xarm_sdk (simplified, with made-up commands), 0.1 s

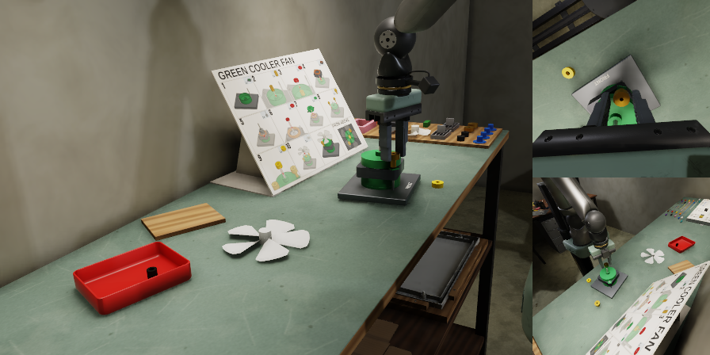R 424 -120 96, 0 0 -100, 35 94 0, 33. Base. Camera 79 846 404, 53 -78 -33, -84 -54 -7
arm.set_servo_cartesian([423.6, -120.0, 96.3, 180.0, -0.1, 159.5])
arm.set_gripper_position(257)
base.move(0.0, 0.0, 0.0)

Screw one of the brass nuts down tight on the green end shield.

arm.set_servo_cartesian([423.4, -119.8, 96.0, 180.0, -0.1, 159.5])
arm.set_gripper_position(2)
base.move(0.0, -0.2, 0.0)
